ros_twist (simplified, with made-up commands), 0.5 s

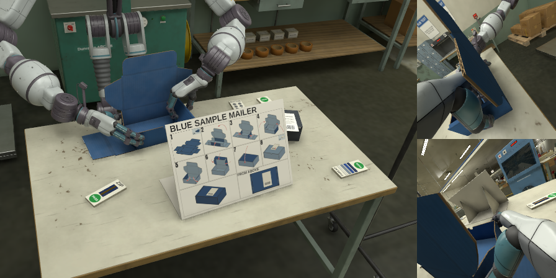R 663 -98 47, -12 89 -44, 98 16 7, 119, tips 20 -32 141, 30 152 137, 6 145 146. L 622 106 50, 1 -5 -100, -13 99 -5, 33, tips 22 -33 153, 30 -86 154, 6 -87 154. Base. Camera 1907 -371 1019, -71 33 -62, 37 93 8

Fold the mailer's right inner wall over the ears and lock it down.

right_twist: {linear: {x: 0.000, y: 0.000, z: 0.000}, angular: {x: 0.00, y: 0.00, z: 0.00}}
right_gripper: {position: 0.119}
right_thumb: {thumb_x: 0.000, thumb_y: 0.000, thumb_z: 0.000}
right_index: {index_x: 0.000, index_y: 0.000, index_z: 0.000}
right_middle: {middle_x: 0.000, middle_y: 0.000, middle_z: 0.000}
left_twist: {linear: {x: -0.002, y: 0.006, z: -0.004}, angular: {x: 0.04, y: 0.01, z: 0.00}}
left_gripper: {position: 0.024}
left_thumb: {thumb_x: 0.000, thumb_y: -0.007, thumb_z: -0.001}
left_index: {index_x: 0.000, index_y: 0.004, index_z: 0.000}
left_middle: {middle_x: 0.000, middle_y: 0.006, middle_z: -0.001}
cmd_vel: {linear: {x: 0.000, y: 0.000}, angular: {z: 0.000}}
